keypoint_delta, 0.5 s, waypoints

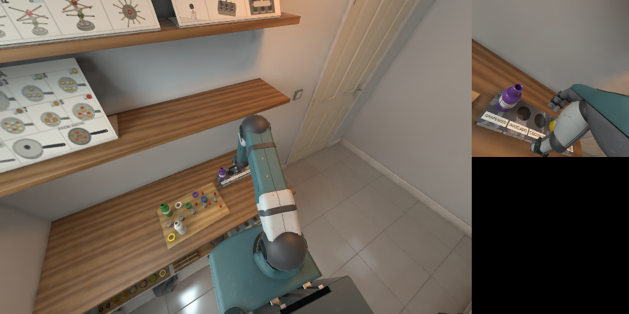R 0 870 644, 0 100 0, -20 0 98, 68, tips 15 5 125, 21 88 126, 4 88 126. Base. Camera 1059, 0 76 65, 100 0 0

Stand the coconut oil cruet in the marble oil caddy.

R360501353528500509472501487t500500500i500500500m500500500 B500500500
